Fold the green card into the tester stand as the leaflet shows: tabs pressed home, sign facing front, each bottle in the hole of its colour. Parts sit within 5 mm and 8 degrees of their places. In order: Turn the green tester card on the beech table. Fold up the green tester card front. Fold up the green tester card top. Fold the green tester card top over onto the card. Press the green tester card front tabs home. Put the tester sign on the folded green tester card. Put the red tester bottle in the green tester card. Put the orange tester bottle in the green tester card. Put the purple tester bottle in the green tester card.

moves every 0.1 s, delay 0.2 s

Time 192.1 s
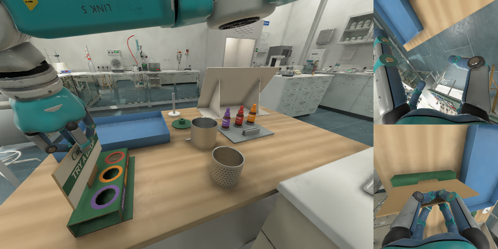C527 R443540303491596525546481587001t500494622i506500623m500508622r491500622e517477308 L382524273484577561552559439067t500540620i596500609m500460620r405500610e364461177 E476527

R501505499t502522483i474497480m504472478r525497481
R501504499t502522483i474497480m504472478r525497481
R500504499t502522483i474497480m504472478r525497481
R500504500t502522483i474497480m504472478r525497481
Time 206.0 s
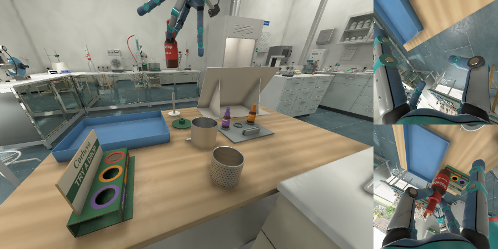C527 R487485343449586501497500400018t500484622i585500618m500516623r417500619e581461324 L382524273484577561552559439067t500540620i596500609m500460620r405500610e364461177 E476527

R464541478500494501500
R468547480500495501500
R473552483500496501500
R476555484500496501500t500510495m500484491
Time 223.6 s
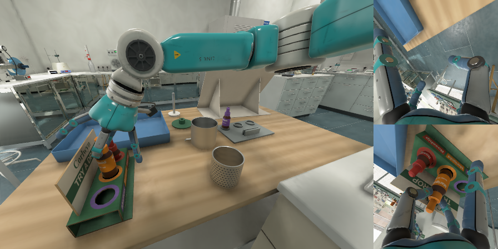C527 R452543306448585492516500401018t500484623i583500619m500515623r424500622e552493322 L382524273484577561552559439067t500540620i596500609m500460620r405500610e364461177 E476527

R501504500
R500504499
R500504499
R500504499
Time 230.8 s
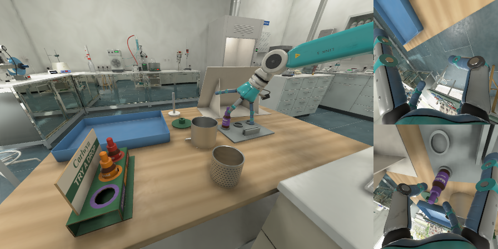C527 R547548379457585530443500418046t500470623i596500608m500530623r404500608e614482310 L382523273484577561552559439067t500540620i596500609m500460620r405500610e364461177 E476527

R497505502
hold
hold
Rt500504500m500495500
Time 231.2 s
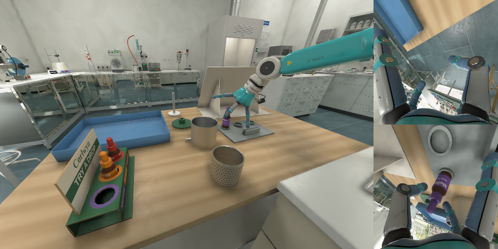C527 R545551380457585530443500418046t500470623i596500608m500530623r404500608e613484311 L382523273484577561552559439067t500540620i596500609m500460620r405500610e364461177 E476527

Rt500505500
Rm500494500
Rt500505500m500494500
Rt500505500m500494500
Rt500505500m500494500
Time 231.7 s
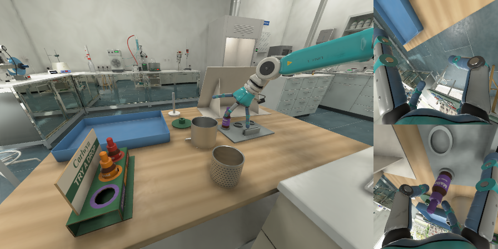C527 R545551380457585530443500418036t500475623i596500608m500525623r404500608e613484311 L382523273484577561552559439067t500540620i596500609m500460620r405500610e364461177 E476527

Rt500505500m500494500
Rt500505500m500494499
R500499499t500505500m500494499
Rt500501500m500498499
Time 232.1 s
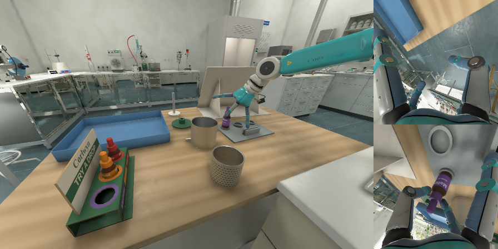C527 R545551380457585530443500418023t500481623i596500608m500518624r404500608e613484311 L382523273484577561552559439067t500540620i596500609m500460620r405500610e364461177 E476527

Rt500504498i499500501m500492497r501500501
Rt500508496i496500504m500486493r503500503
Rt500511494i495500504m500482491r505500504
Ri495500504m500484491r505500504
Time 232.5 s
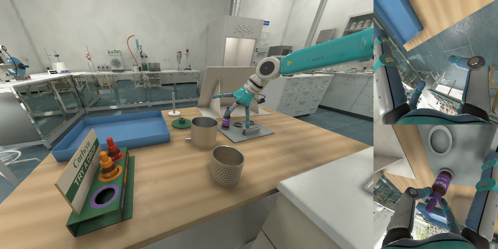C527 R545551380457585530443500418021t500483623i596500608m500517624r404500609e613484311 L382523273484577561552559439067t500540620i596500609m500460620r405500610e364461177 E476527

Rt500511494i495500504m500483491r505500504
Rt500511495i495500504r505500504
Ri494500504r506500504
R500497499i494500504r506500504
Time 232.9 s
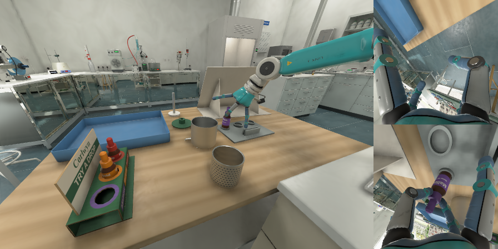C527 R545551380457585530443500418018t500484622i590500613m500515623r410500613e613484311 L382523273484577561552559439067t500540620i596500609m500460620r405500610e364461177 E476527

R500491500i494500504r506500504
R501485500i494500503r506500503
R501479499i495500503r506500503
R500474498
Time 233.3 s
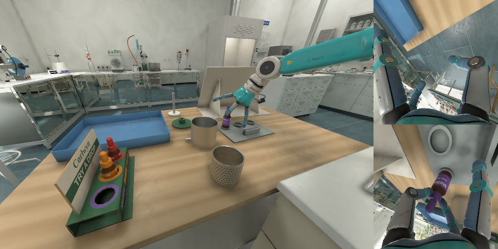C527 R545550380457585530443500418018t500484623i584500618m500515623r416500618e613484311 L382523273484577561552559439067t500540620i596500609m500460620r405500610e364461177 E476527

R496470496500499501500i496500502r505500502
R492468492500498500500i498500501e503481499
R486466485500496500500e502480499
R482465480500495500500i499500500e502485499
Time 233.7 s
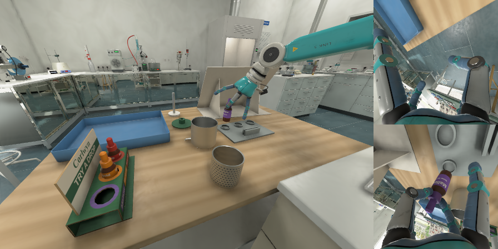C527 R544538379456585530444500417018t500484623i578500621m500515623r423500621e615476310 L382523273484577561552559439067t500540620i596500609m500460620r405500610e364461177 E476527

R476469474500493500500e502488498
R471475469500492500500
R465481463500491500500i498500501
R461487459499490500500
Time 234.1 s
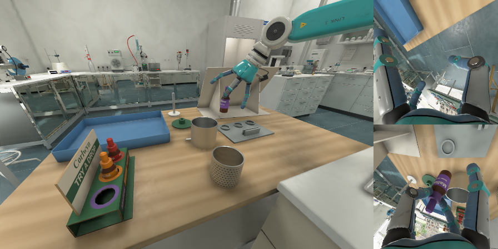C527 R535526369454585526451500413018t500484623i577500621m500515623r425500622e615471310 L382524273484577561552559439067t500540620i596500609m500460620r405500610e364461177 E476527

R459492457499489500500
R458495456500488501500
R457499454500488501500
R457501454500488500500e476507515
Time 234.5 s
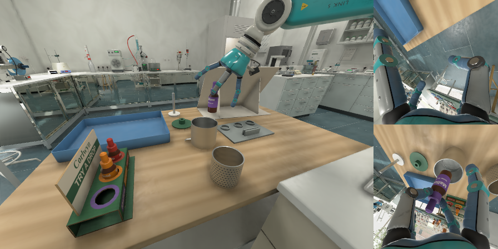C527 R518521352451585519465500406018t500484623i575500622m500515623r425500622e610471313 L382524273484577561552559439067t500540620i596500609m500460620r405500610e364461177 E476527

R457504454500489500500e471508516
R458506455500489500500e466511516
R459508456500489500500e463513515
R460510457500489501500e461513513
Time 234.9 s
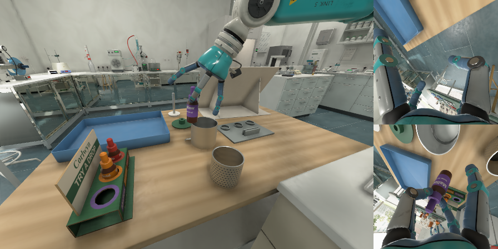C527 R499523332448585510481500402018t500484623i575500622m500515623r425500622e597476320 L382524273484577561552560439067t500540620i596500609m500460620r405500610e364461177 E476527

R461511458500489501500
R462512460500490500500
R465512463500491500500
R468511465500491500500
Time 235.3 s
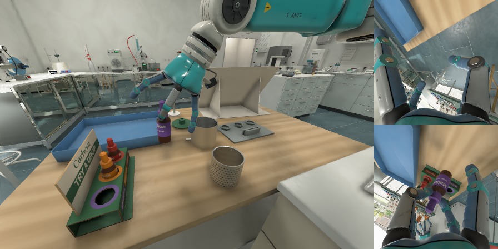C527 R482528313447585502498501400018t500484623i575500622m500515623r425500622e579482325 L382524273484577561552559439067t500540620i596500609m500460620r405500610e364461177 E476527

R470510468500492500500
R472511471500493500500e464510498
R475511476500494501500e470508497
R479511482500496501500
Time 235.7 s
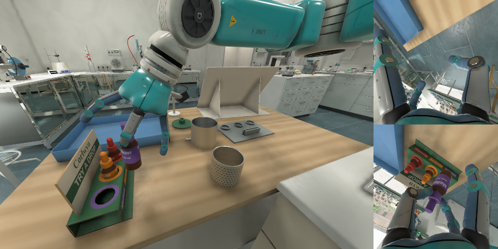C527 R468534298448585495511500401018t500484623i575500622m500515623r425500622e562487325 L382524273484577561552559439067t500540620i596500609m500460620r405500610e364461177 E476527

R484512488
R487511493
R493506496
R498501498
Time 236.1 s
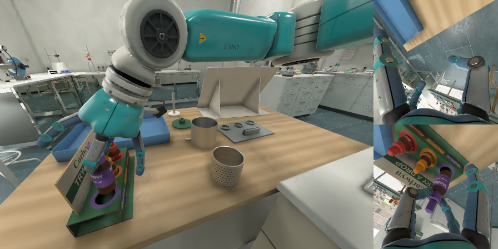C527 R460539292447585492515500401018t500484623i575500622m500515623r425500622e555490323 L382524273484577561552559439067t500540620i596500609m500460620r405500610e364461177 E476527

hold
hold
hold
hold
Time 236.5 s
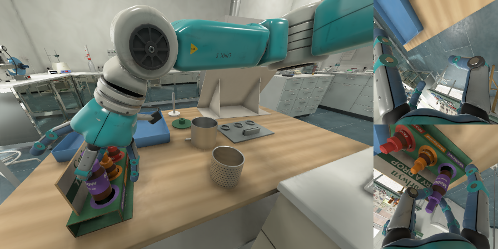C527 R458541291447585492515500401018t500484623i575500622m500515623r425500622e553492323 L382524273484577561552559439067t500540620i596500609m500460620r405500610e364461177 E476527

Rt500511494m500484492
hold
hold
R501499500
R501500500500500502500
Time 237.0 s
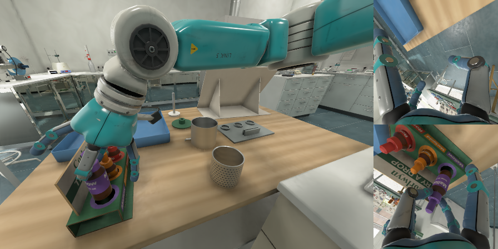C527 R458541291447585492515500401018t500484622i575500622m500515623r425500622e553492323 L382524273484577561552559439067t500540620i596500609m500460620r405500610e364461177 E476527

R502501500500500503500
R502501501499500503500
R502502501499500503500
R501503500
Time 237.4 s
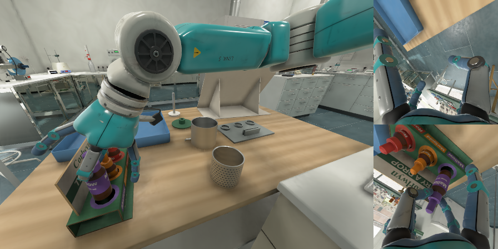C527 R458541291445583492515501401018t500484622i575500622m500516623r425500622e554493323 L382524273484577561552559439067t500540620i596500609m500460620r405500610e364461177 E476527

R501504499
R500504499
R500504499
R500504499
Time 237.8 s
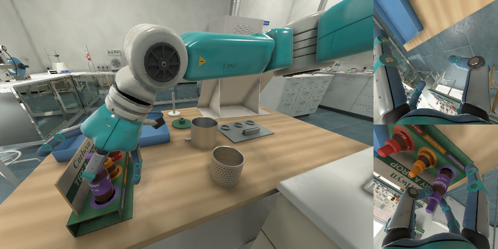C527 R459543291443582491515500401018t500484622i575500622m500516623r425500622e556495322 L382524273484577561552559439067t500540620i596500609m500460620r405500610e364461177 E476527

R501505499
R501505499
R500504499
R500504499
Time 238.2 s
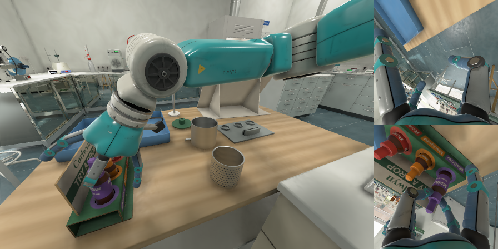C527 R459545291443582491515500401018t500484622i575500622m500516623r425500622e556497322 L382524273484577561552559439067t500540620i596500609m500460620r405500610e364461177 E476527

R500504499
R501504500
R501504500
R501504500
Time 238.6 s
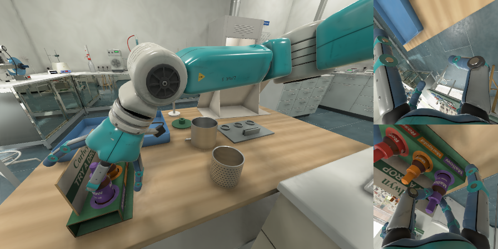C527 R459548291443582491515500401018t500484622i575500622m500516623r425500622e557499321 L382524273484577561552559439067t500540620i596500609m500460620r405500610e364461177 E476527

R500504499
R500504499
R500504499
R501504500
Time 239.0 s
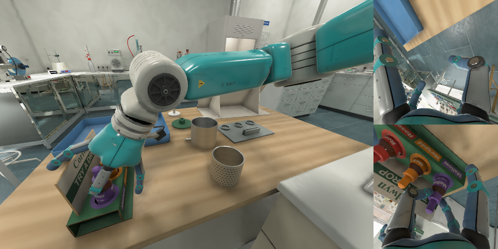C527 R459551291443582491515500401018t500484622i575500622m500516623r425500622e557500321 L382524273484577561552559439067t500540620i596500609m500460620r405500610e364461177 E476527

R501504500
R500504499
R500504499
R501505499e499500500
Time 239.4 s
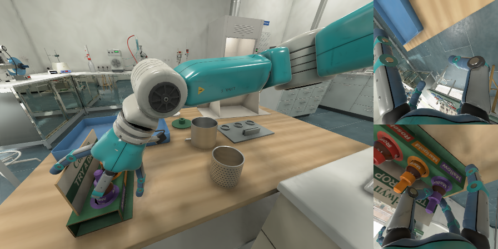C527 R459553292443582491515500401018t500484622i575500622m500516623r425500621e557502320 L382524273484577561552559439067t500540620i596500609m500460620r405500610e364461177 E476527

R501498499e500500500
hold
hold
Rm500482491
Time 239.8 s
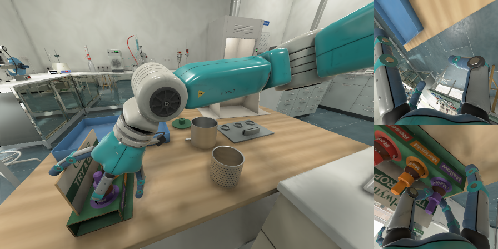C527 R459553291443582491515500401018t500484622i575500622m500516623r424500621e557502320 L382524273484577561552559439067t500540620i596500609m500460620r405500610e364461177 E476527

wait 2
Rt500507497m500488494
Rt500502500m500497499r501500500
Rt500499500m500501500r500500501
Rt500498500m500502500r499500500
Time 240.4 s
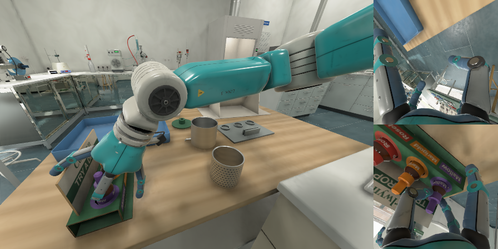C527 R459553291443582491515500401019t500484622i575500622m500516623r424500621e557502320 L382524273484577561552559439067t500540620i596500609m500460620r405500610e364461177 E476527

Rt500497499m500503499
Rt500495499i503500499m500507499r499500499
Rt500492500i511500494m500509500r491500495
Rt500494501i514500491m500507500r487500492
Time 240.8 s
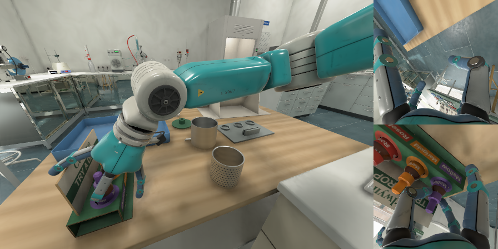C527 R459553291443582491515500401024t500481622i575500622m500519623r423500621e557502320 L382524273484577561552559439067t500540620i596500609m500460620r405500610e364461177 E476527

Ri514500491r488500493
Ri510500493r490500493
R501497500i507500495r493500495
R504492500i505500496
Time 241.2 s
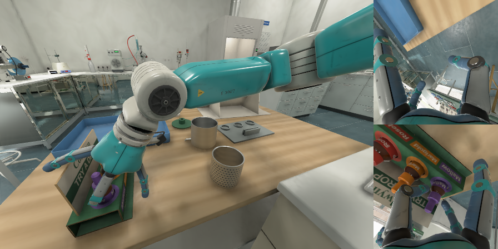C527 R459553291443582491515500401039t500474623i590500614m500526623r409500613e557502320 L382524273484577561552559439067t500540620i596500609m500460620r405500610e364461177 E476527

R507487501r497500497
R511481501
R514477502
R519475503
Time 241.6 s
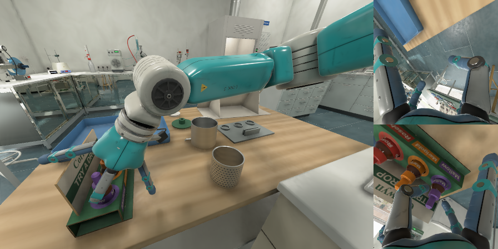C527 R460551292443582491515500401039t500474623i596500609m500527623r405500610e558501321 L382524273484577561552559439067t500540620i596500609m500460620r405500610e364461177 E476527

R524475505t500494500m500506500
R530477507t500487500m500513500e529479505
R535480510t500488500
R538483512
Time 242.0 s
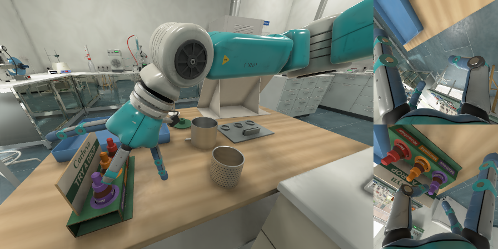C527 R468541293443582491515500401042t500472623i596500609m500528623r404500608e566495323 L382524273484577561552559439067t500540620i596500609m500460620r405500610e364461177 E476527

R541485513
R541485513
R541484513e547475489
R541484513
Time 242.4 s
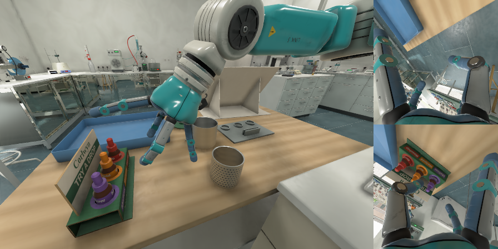C527 R487533299443582491515500401065t500461623i596500609m500539623r404500608e589484322 L382524273484577561552559439067t500540620i596500609m500460620r405500610e364461177 E476527

R536487511
R521492506
hold
hold
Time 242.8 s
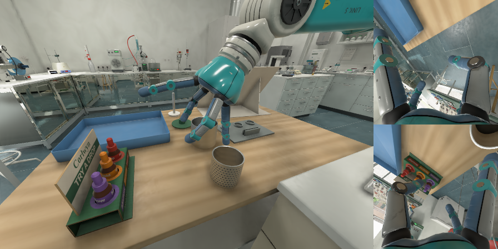C527 R501527304443582491515500401065t500461623i596500609m500540623r404500608e603476317 L382524273484577561552559439067t500540620i596500609m500460620r405500610e364461177 E476527

hold
hold
hold
hold
